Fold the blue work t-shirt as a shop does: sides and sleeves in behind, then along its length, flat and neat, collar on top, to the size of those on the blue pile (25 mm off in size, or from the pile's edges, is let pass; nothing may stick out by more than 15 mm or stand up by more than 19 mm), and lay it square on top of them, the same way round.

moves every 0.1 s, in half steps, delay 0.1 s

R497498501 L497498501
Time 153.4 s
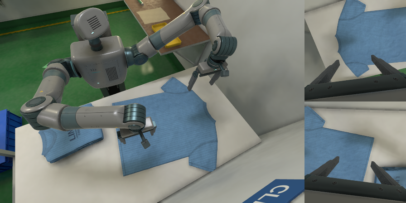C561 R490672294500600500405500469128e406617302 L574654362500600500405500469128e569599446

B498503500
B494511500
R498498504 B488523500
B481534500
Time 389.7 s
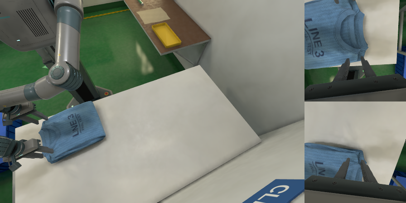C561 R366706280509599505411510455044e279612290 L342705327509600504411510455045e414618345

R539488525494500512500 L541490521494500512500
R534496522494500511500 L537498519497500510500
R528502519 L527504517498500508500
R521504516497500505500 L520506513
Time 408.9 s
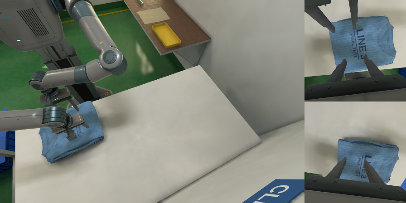C561 R406695311494599513411500455070e328610294 L386695337507599488411500455070e463611362

hold
R494496499 L491496500
R484496492498500499496 L481496497502500501497
R467494481496500498500 L464496490504500502500e472500481
R450494467495500497492 L448496487505500503495e460498473
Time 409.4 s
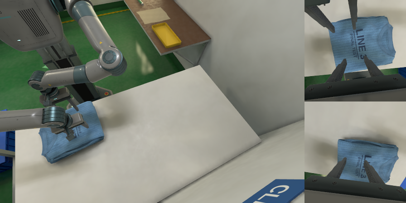C561 R405694310494599512411500455066e326609293 L385694336506599488411501455067e461611361

R427496453493500496500 L429496481505500503500
R411496442493500496496 L414494475507500504495
R400496437491500495500e395486477 L406494473509500505500
R399496434491500495496e395486481 L403496474509500505496
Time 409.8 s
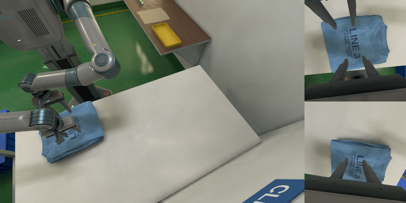C561 R396694304496599509411500455057e317608290 L376694334505599491411501455057e453611356

R403500436489500494500e395484486 L404498477510500507500
R410502440489500494497 L409502480508500506497
R420506445491500495500 L419506483508500506500
R435508455493500496500 L433508486506500505500
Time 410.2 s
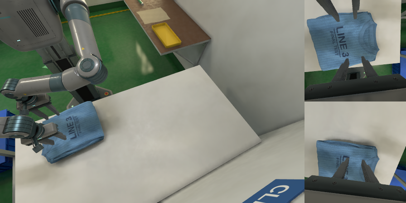C561 R381694293499600504411501455050e299606287 L361694330502600497411501455050e440613351

R455508470 L453508491
R474508484 L473508495
R489504494497500501500
L497502501500500500500
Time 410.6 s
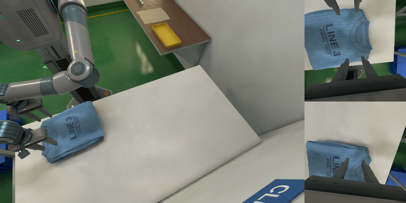C561 R372696287501600501411501455050e290606288 L351696327500600500411500455050e433616348

R499500502
hold
hold
hold
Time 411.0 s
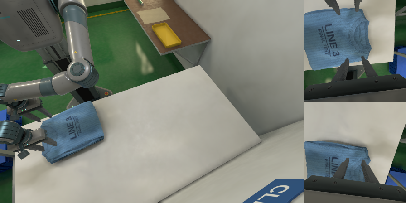C561 R371696287500600500411500455050e289606288 L351696327500600500411501455050e432616348

hold
hold
R504498505 L504498505
hold
hold
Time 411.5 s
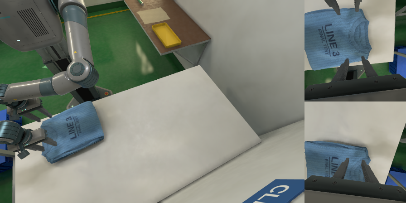C561 R372696287500600500411500455050e290606288 L351696327500600500411501455050e432616348

hold
hold
R501506503 L503508504
R503518504 L503520504
R505536503 L503538506
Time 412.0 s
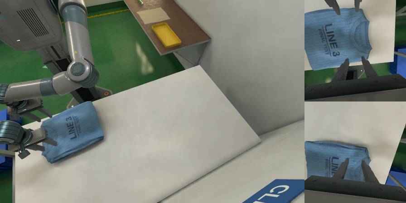C561 R372697287500600500411500455050e290606288 L351697327500600500411501455050e432616348

R507552504 L504552509e500528509
R510562503 L505562512
R510568503e520538508 L505566512
R510564503e520534508 L504564509
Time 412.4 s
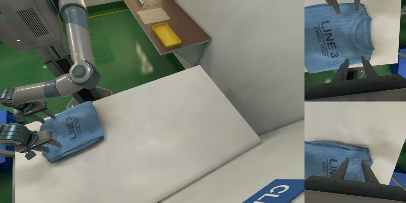C561 R373705287500600501411500455050e291610288 L352705328501600501411501455050e432620350

R506556505 L504558509
R504546505 L504548505
R503538504 L503538506
R503528504 L503528504
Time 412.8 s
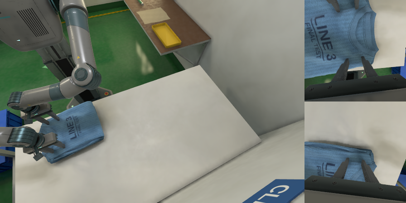C561 R374714287500600500411500455050e294615290 L353714329500600501411501455050e431626352

R501520503 L501520503
R499512502
L499506502
R496504500 L497504501
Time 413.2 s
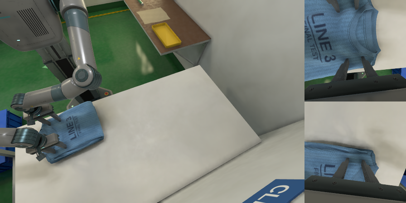C561 R374717287500600500411500455050e295618290 L353717329500600500411501455050e431628353

R494502499 L494502499
R490502497 L492502498
R488502496 L488500496
R487502495 L487500495
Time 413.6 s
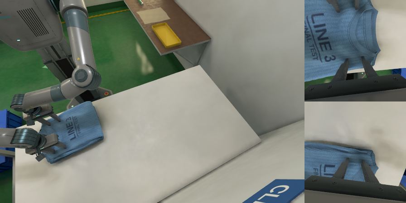C561 R373718287500600500411501455050e294618290 L352718329501600500411501455050e430629352

R487500495 L485500494
R485500494 L485500494
R485500494 L487500495
R485500494 L487500495
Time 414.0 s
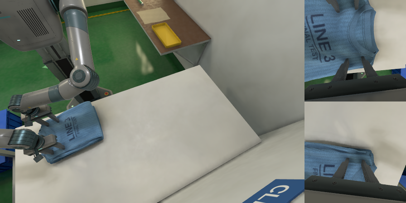C561 R371718286501600500411501455050e292618290 L350718328501600500411501455050e428629352

R487500495 L488500496
R488500496 L488500496
R492500498
L494498499
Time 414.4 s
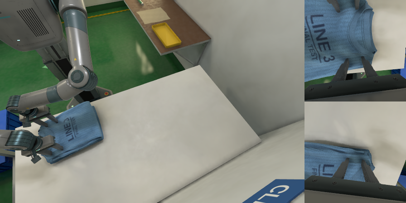C561 R369718285501600500411501455050e291618290 L348718327501600501411501455050e426629352

hold
hold
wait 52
R499492502 L499492502
R499482502 L501482503499500502503
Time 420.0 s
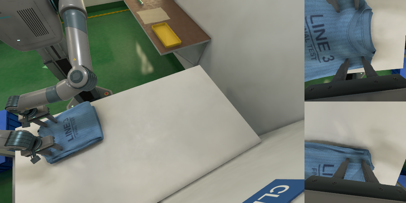C561 R369718285500600500411501455050e290618290 L347718326501600500411501455050e425629351

R499464502500500500500 L501466503499500502503e507474490
R501450503500500500506 L503450504500500500503e510468489
R503434504502500501500 L503436504e509460487
R504424505504500502512 L504426505498500499511e513460489
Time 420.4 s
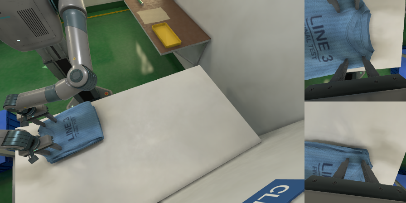C561 R368714285500600500411501455055e289616290 L347714326500600500411500455056e426626350

R509420509 L511422506e519456490
R517420515505500503518 L520420506496500498518e527454491
R526420523507500504500e528458490 L532420508e537450494
R536420530507500504515 L544422511496500498515
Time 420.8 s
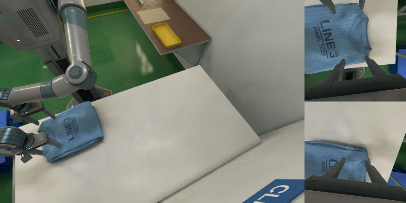C561 R369703285500600502411501455085e289609288 L349702327501600499411500455085e429620349

R541426535509500505500 L553426512496500498500
R543432538509500505511 L558432514496500498512
R547442540509500505500 L560442515496500498500
R547448540507500504511 L561450516496500498510
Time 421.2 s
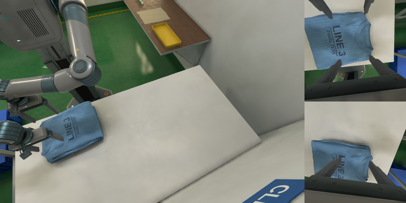C561 R375691290498600507411501455111e294603287 L356691328501600497411500455112e437612349

R550456542507500504500 L563458517497500496500
R550460542507500504504 L565462518497500496504
R548468538507500504500 L559468517
R540474532 L548474516498500499500
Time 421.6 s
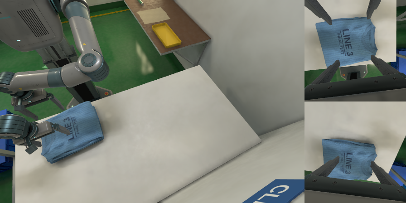C561 R384683297495599511411501455126e305600287 L367683330503600495411500455126e448606352

R529480522e537490503 L535480511
R519486515 L520486510
hold
R503496504500500500500
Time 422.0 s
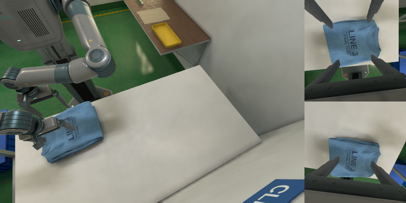C561 R389680300494599513411501455126e308599287 L373680332503600494411500455126e452604354

L501498503
hold
hold
R506500501500500500494 L500502509500500500494
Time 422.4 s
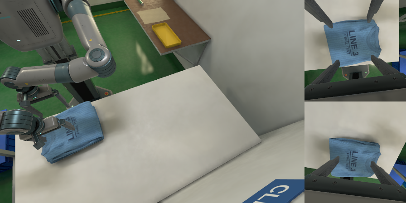C561 R389680300494599513411501455126e309599287 L373680332503600494411500455126e453604354

R512504495498500499481 L501506519500500500482
R524512488496500498500 L504512536502500501500
R536520478495500497483 L509520552502500501483e516516513
R551530470491500495500 L516530574504500502500e527522521
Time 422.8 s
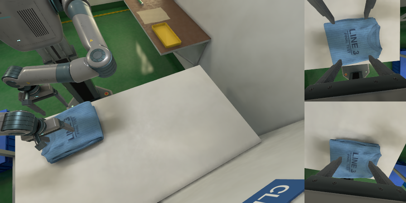C561 R392681298495599512411501455090e312600288 L373681336503600495411500455091e454605355

R561538464489500494485 L521538590505500503484
R567546463488500494500 L523546600505500503500
R565552462487500495485 L523550600505500503485
R562558463489500494500 L521560594505500503500
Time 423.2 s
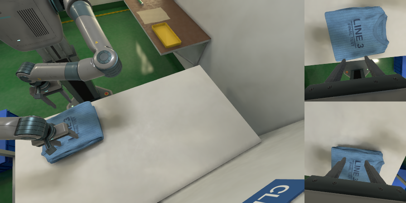C561 R402688292498600506411501455060e320604290 L377688350502600497411500455060e459611360

R556564466489500494492 L518566586505500503492
R549572471491500495500 L516574574
R539576477491500495500e548542525 L512576560504500502500
R525578486 L507578539
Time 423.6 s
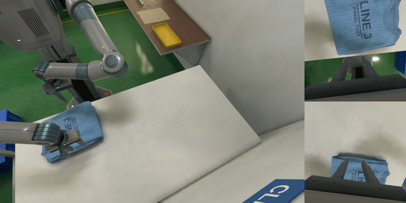C561 R409698287499600502411501455052e326608293 L379698361500600499411500455052e462619364

R513576493 L502576522
R501570498 L500570509e498538517
R500562500 L498562504
R498550504 L500550500
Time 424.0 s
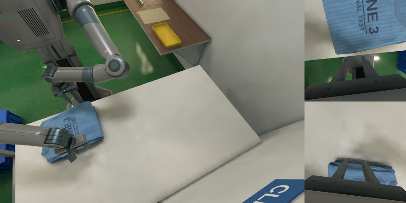C561 R412710285500600501411501455052e331615296 L380710364500600500411500454052e463627369

R497538505 L501538498
R495524509 L504524493
R493514514 L506514489
R491504518 L506506488
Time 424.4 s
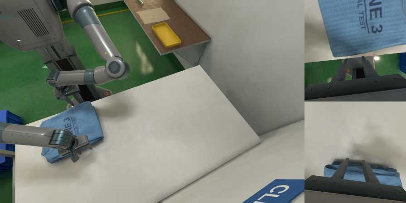C561 R412717286501600500411501455052e332620298 L381716363500600500411500455052e463631370

R487502520 L506502488
R487498520 L506500485
R489498521 L505498487
R492498516 L506498489
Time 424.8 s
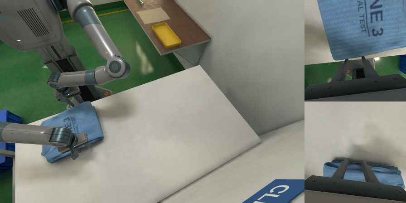C561 R410717289501600500411501455052e330620297 L382717361500600500411500455052e463631371

R494498512
hold
hold
L500500500
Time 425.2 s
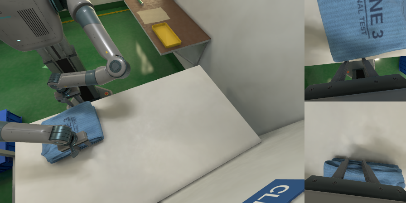C561 R409717291501600500411501455052e329620297 L382717360500600500411500455052e464630371

hold
hold
L499498502
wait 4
R497498501 L497500501
L496500500
hold
L497498501
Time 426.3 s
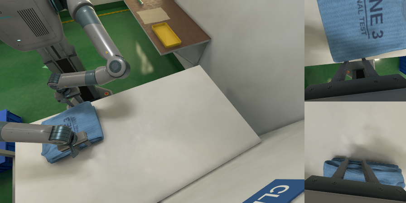C561 R409717290501600500411501455052e329620297 L382717360500600500411500455052e464630371

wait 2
R499498497 L497498505
R502498492 L494498511
R506494488 L491494518
R508486484500500500503 L488486523500500500503
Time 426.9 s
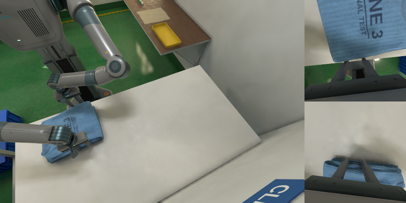C561 R409717290501600500411501455052e329620297 L382717360500600500411500455052e463630371

R508468484e514480498 L489470521
R507450486500500500506e508468493 L492454516500500500505
R505432491 L494434511e501460480
R499420497500500500512 L495422504501500498512e504448475
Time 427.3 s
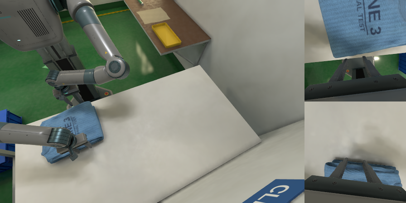C561 R411713287501600500411501455060e330618296 L380713363500600500411500455060e463630370

R495414502502500501500 L494414495
R486414506504500502517 L493416483500500500517
R476416512507500504500 L489418465
R466420518509500505516 L486420450500500500516
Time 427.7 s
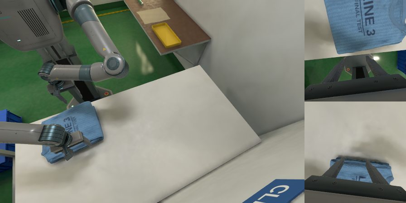C561 R410701287500600501411501455089e328610294 L380701363500600500411500454089e463622366

R461424518511500506500 L480424438
R460432513511500506513 L477432436500500500514
R461440507512500506500e479466489 L470440437
R462448500512500506508 L467448442500500500507
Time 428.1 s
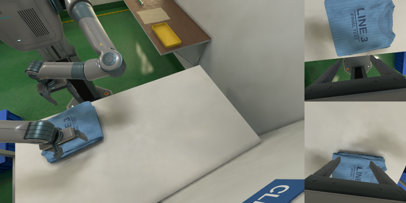C561 R405689289498600506411501455118e323604291 L377689354500600500411500455119e460613361

R468456497511500506500 L463456449
R469464495509500505500 L467464456
R476474499 L475474467
R480482503 L485484477
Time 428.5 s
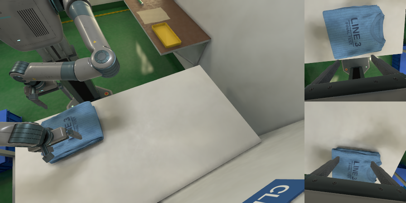C561 R399682288495599512411501455126e319600289 L372682345500600500411500455126e455607356

hold
hold
hold
hold
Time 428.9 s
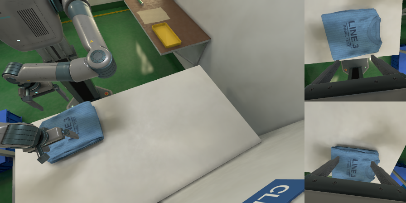C561 R397680289495599513411501455126e317599289 L370680342500600500411500455126e453606355

hold
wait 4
R496494507 L498494504
R492488511 L495490506
R483480520 L487480507e489484492
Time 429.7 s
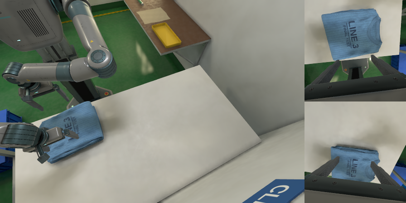C561 R397680289494599513411501455126e317599289 L370680342500600500411500455126e453606355

R475472527 L480474508
R465464538 L473464509498500499500
R457458548 L465460511
R453456552 L462456512496500498500
